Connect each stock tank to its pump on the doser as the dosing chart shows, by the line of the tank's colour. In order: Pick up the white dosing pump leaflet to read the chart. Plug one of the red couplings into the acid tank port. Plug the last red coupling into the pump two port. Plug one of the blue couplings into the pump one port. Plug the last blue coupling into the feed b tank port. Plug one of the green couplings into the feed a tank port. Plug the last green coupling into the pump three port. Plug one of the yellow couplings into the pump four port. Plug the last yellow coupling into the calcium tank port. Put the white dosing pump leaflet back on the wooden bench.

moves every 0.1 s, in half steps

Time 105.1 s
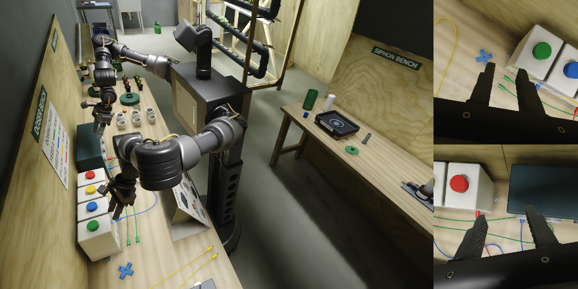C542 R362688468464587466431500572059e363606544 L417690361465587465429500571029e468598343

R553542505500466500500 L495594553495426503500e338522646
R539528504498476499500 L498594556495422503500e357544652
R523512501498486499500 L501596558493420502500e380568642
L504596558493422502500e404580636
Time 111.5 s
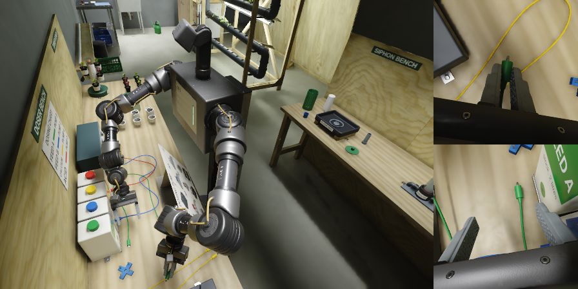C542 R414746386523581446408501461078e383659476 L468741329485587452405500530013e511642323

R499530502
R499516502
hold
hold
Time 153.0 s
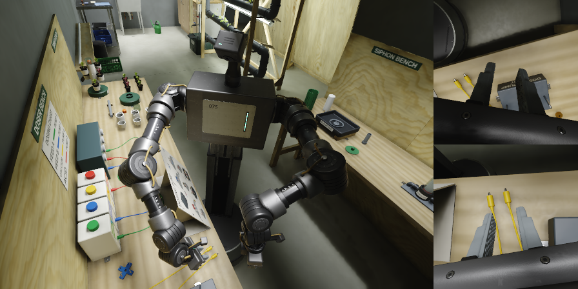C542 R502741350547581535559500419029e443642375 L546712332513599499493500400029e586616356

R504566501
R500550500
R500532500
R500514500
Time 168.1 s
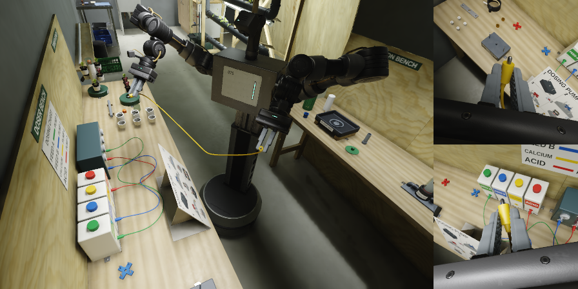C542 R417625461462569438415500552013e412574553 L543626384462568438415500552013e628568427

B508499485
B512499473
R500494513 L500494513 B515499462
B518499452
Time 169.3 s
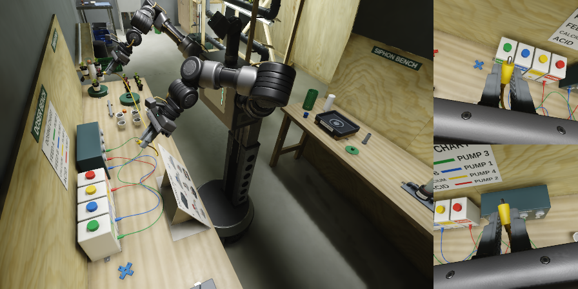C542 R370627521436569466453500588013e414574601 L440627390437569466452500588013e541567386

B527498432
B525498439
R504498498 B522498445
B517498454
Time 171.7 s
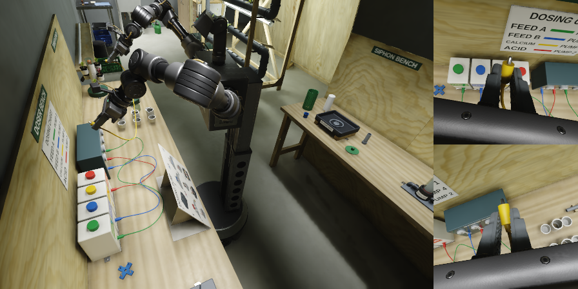C542 R361627553431570482474500597013e424574624 L399627410430569481474500597013e492568383

R466508487500496500500 L485506493500496500500
R451510480500494500500 L479510490500494500500
R432514472500492500500 L472514487500492500500
R422516466500490500500 L466516485500490500500
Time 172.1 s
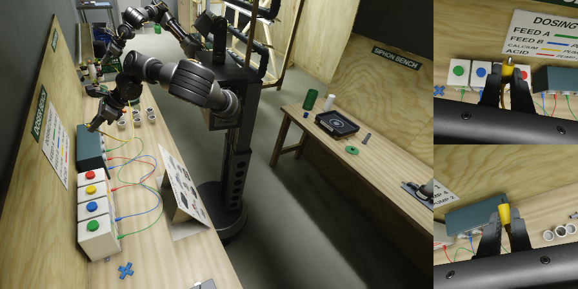C542 R351629549432570479470500595013e420577621 L394629408431570478470500595013e488568384

R413518464499490502500e464522465 L464518483500490500500
R412518462499488502500 L463518482500488500500
R413520464499488502500 L466520482500488500500
R417524465499490502500 L469524484500486500500
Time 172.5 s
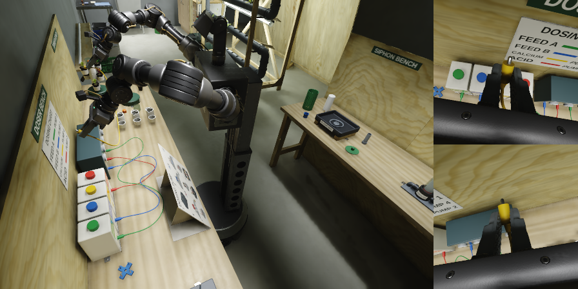C542 R334633542434570473463500593013e412581614 L387633405434570473463500593013e481570387

R430534468500492500500 L478536492501484496500e453522513
R448546475500492500500 L488550498505480491500
R471566481501494498500 L502570504506476487500
R489580488501496498500 L514584512509472484500
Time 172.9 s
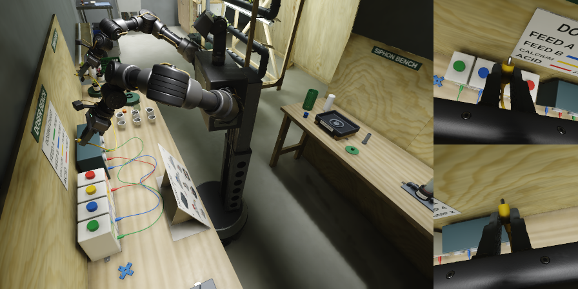C542 R324643537435571471459500591013e406588607 L386644404442575467450500587013e472574390

R508592494501498496500e481538497 L525598521511468481500e436520535
R520600498501500496500 L531604526515466479500e439520538
R527604499502500494500 L534608528518466479500e440530534
R528608498502500494500 L535610527520466480500e444544523
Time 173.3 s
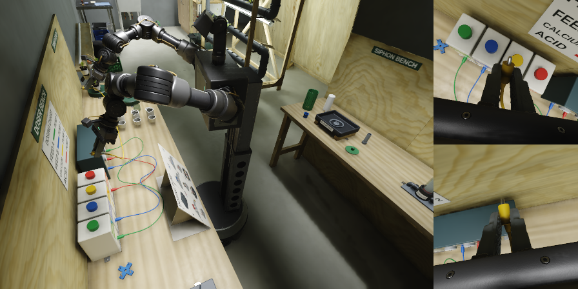C542 R328663537438573472459500591013e403596607 L391664409461585464432500573013e460578397

R527606496502500494500 L535612527520466480500e447554516
R527606496502500494500 L535610527520464483500e453560510
R525606498502500494500 L535612530521464484500e458566506
R525606498502500494500 L534608531523466485500e464572499
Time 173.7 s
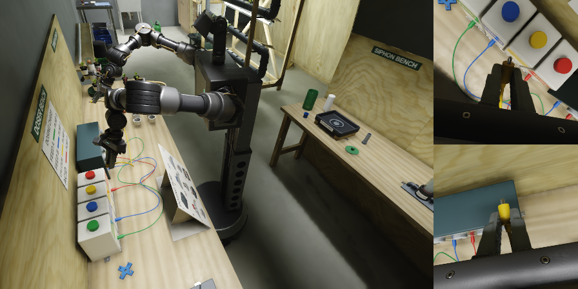C542 R333683536441576473459500591013e399606607 L398686414480593469416500555013e450590399

R527606499 L532608530524466487500e472584487
R528606498504500495500 L531608531524466487500
R527606496502500494500 L530610530525464489500
R524606497502498494500 L531608531525466492500
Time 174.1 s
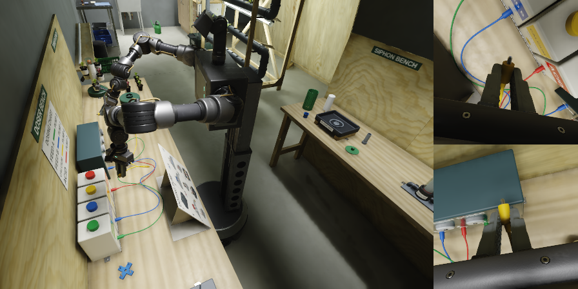C542 R338704535443578474459500591013e397617605 L404707420494598481406500534013e445606397

R524606499502498494500 L528606532526466493500
R524602499e493558484 L527604530525470495500
R520598498503500497500 L522602526521474497500
R515596497 L517600520515478497500
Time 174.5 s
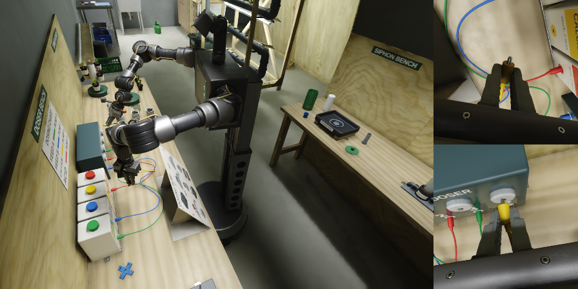C542 R342724535446580475458500591013e395629601 L409728426500600496401500515013e445622394

R508590496501500498500 L511596512511486499500e500568500
R503584497500500497500 L506592508507492501500
R495580496e504568480 L503588505
R493576496e509570484 L502588504
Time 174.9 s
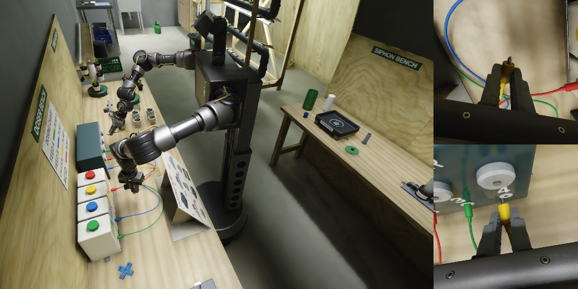C542 R342741534447581475458500591013e395641597 L410746427500600500400500510013e445636395

R493572496e510564482 L500586500
R493566496e506552477 L500582500e503568518
R494554498 L501572498e507568514
R495542496 L501560498e509560511
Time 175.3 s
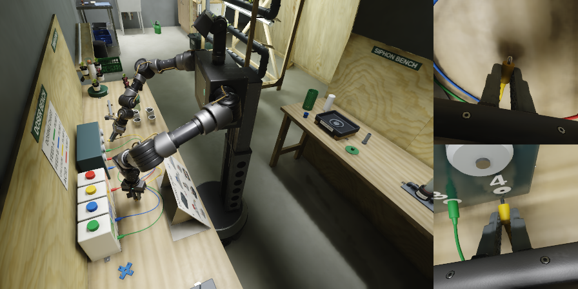C542 R340753533447581475458500591013e397652593 L410761427500600500400500510013e445649398

R497526500 L500546500e503540513
R500514500 L502532501
R500504500 L500518503
L500510500
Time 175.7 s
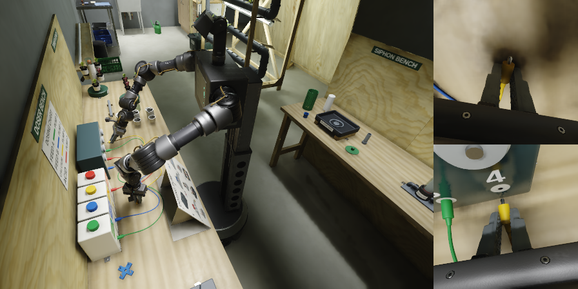C542 R340755533447581475458500591013e397655592 L410767427500600500400500510013e445655400

hold
hold
hold
hold
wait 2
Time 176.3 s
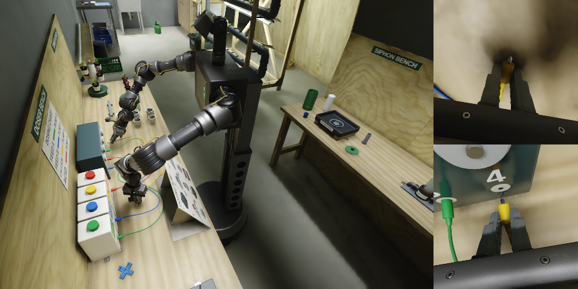C542 R340755533447581475458500591013e397655592 L410767427500600500400500510013e445655400

hold
R498500499
hold
L500500500
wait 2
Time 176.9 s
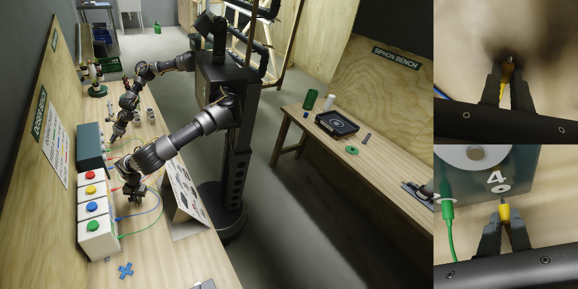C542 R340756533447581475458500591013e397655591 L410767427500600500400500510013e445655400

L500500500500500500521
hold
hold
hold
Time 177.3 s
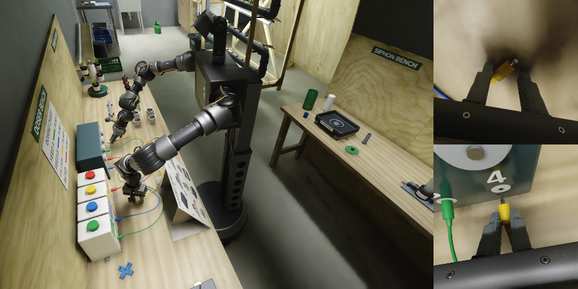C542 R340756533447581475458500591013e397655591 L410767427500600500400500510034e445655400

hold
L502494501
L502488501498500499500
L499478504492498501500
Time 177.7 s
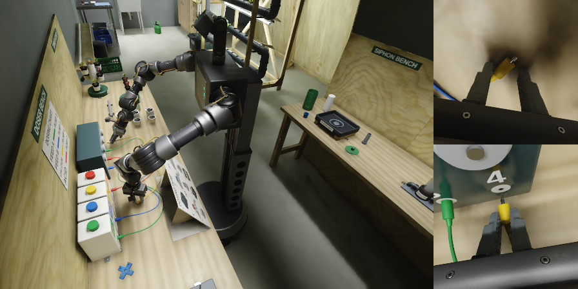C542 R340756533447581475458500591013e397655591 L410766427500600499400500510034e445654400

L498470512483494501500
L496460523470490501500
L497454531457488501500
L495452540445486501500
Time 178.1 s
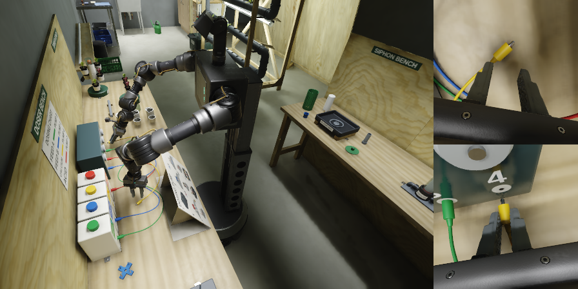C542 R340755533447581475458500591013e397655591 L409758432500598478400500503034e439651408

L495454543440484500500
L495458540443486499500e449500666
L497464534452488499500e465500656
L499474523467492499500e479498618
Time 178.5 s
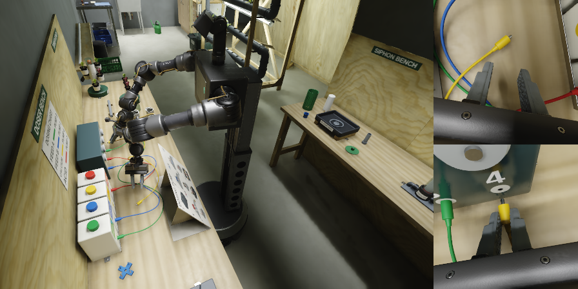C542 R340756533447581475458500591013e397655591 L409751439503584446400500494034e429651437

L500486513480494499500e492502574
L500494503
hold
L500500500
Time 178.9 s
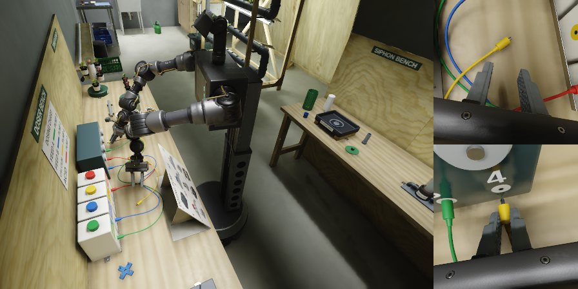C542 R340756533447581475458500591013e398655591 L409750440505581442400500492034e429651447

hold
hold
hold
L502504494500504500500
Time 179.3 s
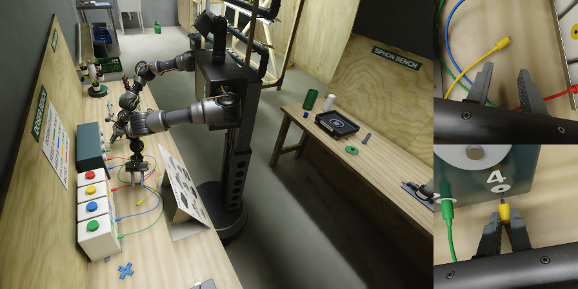C542 R340756533447581475458500591013e398655591 L409750440505581442400500492034e429651447

L504508485500510500500
L509516471500522500500
L511522459500532500500
L513530451500538500500
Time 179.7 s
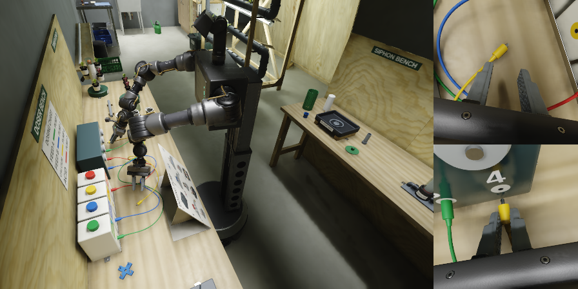C542 R340756533447581475458500591013e398655591 L410753434495581441400500508034e429651442

L514534446500540500500
L513536453500536500500
L511534465500528500500
L505534481500516500500e512526476
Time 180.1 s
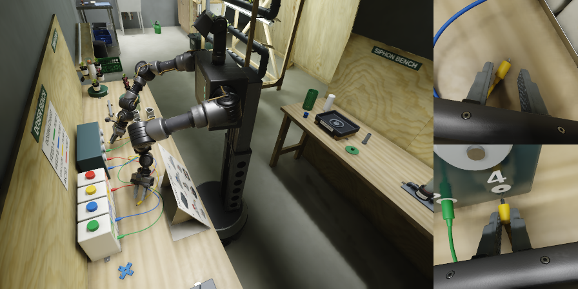C542 R340756533447581475458500591013e398655591 L412760426483581444405500530034e431653433

L502532491500508500500e514532483
L500524497e512530489
L500518500e511524493
Le508518494
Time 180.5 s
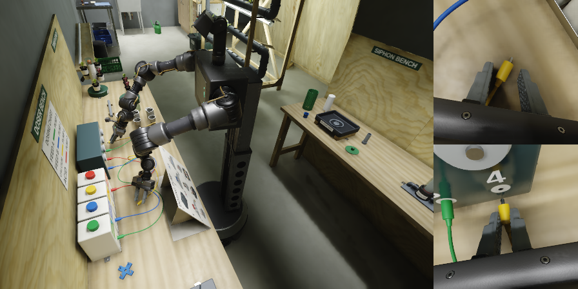C542 R340756533447581475458500591013e397655591 L412765425482581444405500532034e433659430

L502504501
hold
L500500500500500500480
hold
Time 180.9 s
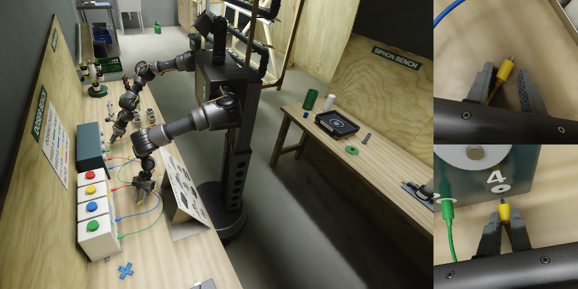C542 R340756533447581475458500591013e397655591 L412765425482581444405501532030e434660430

hold
hold
hold
L500506500
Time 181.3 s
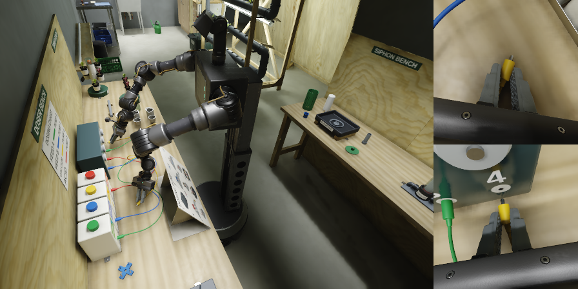C542 R340756533447581475458500591013e397655591 L412765425482581444405501532015e434660430

L500512500
L500516500
L501518498
hold
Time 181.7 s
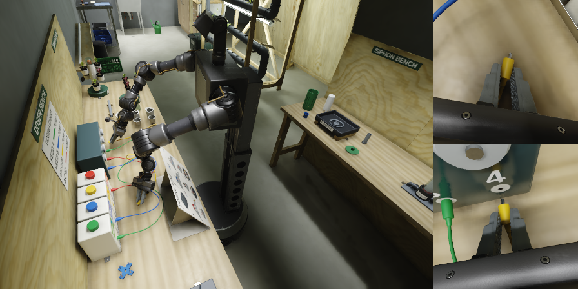C542 R340755533447581475458500591013e398655591 L412766426481580444405500532015e434661430

L501510498502500501492
L501510498502500501492
L501512498501500498492
L501512498501500498500
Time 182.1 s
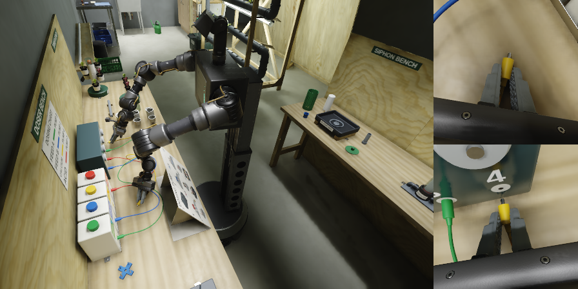C542 R340755533447581475458500591013e397655591 L412766426481580443405500532013e434661430

hold
hold
hold
hold
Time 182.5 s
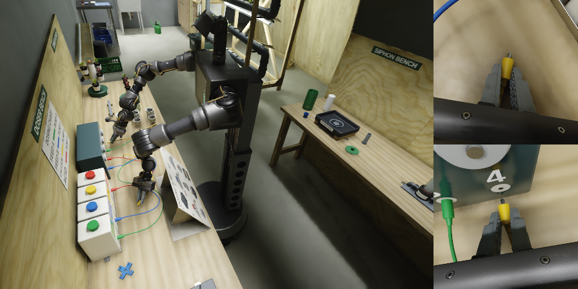C542 R340755533447581475458500591013e397655591 L412766426481580443405500532013e434661430

L498506499
L497500497503502500500
L488490493503510500500e505494473
L476478488500520500500e506486458
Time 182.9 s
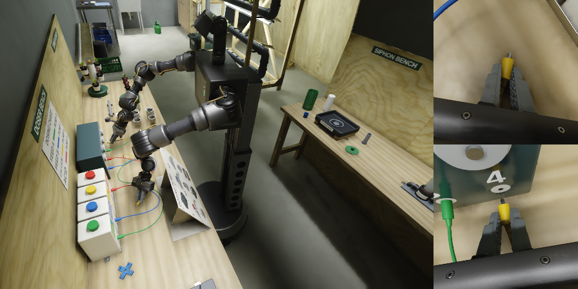C542 R340756533447581475458500591013e397655591 L411765425479581445407500536013e434661429

L466468485500532500500e507476448
L456462481500540500500e512470437
L449464480500550500500e524472416
L449472480500558500500e537478403
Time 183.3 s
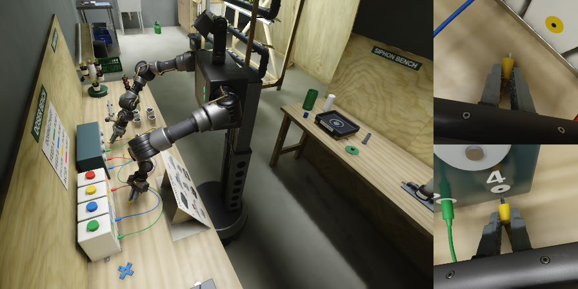C542 R340755533447581475458500591013e397655591 L402759422465581453420501560013e437656417

L452480483502562501500e544478401
L458486485502560501500e546478408
L468490491502554501500e543482424
L477492494502544501500e536486441
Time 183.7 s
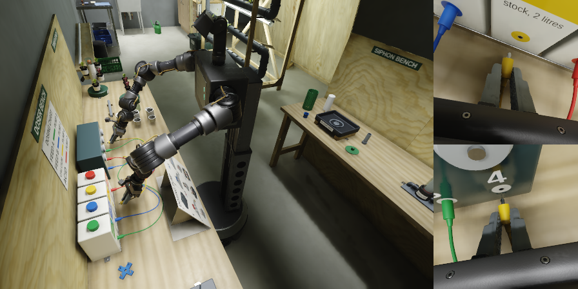C542 R340755533447581475458500591013e397655591 L394756419450581469448501585013e445652400

L484494497502530501500e528490458
L490498499500520500500e519498474
L496500502500510500500
hold
